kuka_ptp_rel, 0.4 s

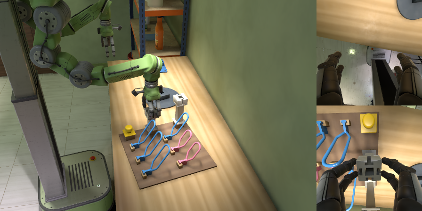R joints 21 -22 64 65 128 138 15, 435 -336 938, 0 0 -100, -2 100 0, 57, tips 18 -36 146, 18 37 147, -18 36 147, -18 -36 147. L joints -2 -62 95 85 108 162 -160, 341 187 1045, 0 0 -100, 0 -100 0, 126, tips 18 74 147, 18 -74 147, -18 -74 147, -18 74 147. Torso joints 801. Base. Camera 102 -1337 1737, 28 76 -59, 94 -33 1

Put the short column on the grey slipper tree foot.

R: GRIP(32.8)
R: SET_thumb({thumb_x 0.0, thumb_y 27.1, thumb_z -9.5})
R: SET_index({index_x 0.0, index_y -37.6, index_z -15.5})
R: SET_middle({middle_x 0.0, middle_y -37.5, middle_z -15.4})
R: SET_ring({ring_x 0.0, ring_y 37.5, ring_z -15.4})
L: PTP_REL {A1 0.05, A2 -0.02, A3 -0.01, A4 0.03, A5 0.03, A6 -0.01, A7 -0.04}
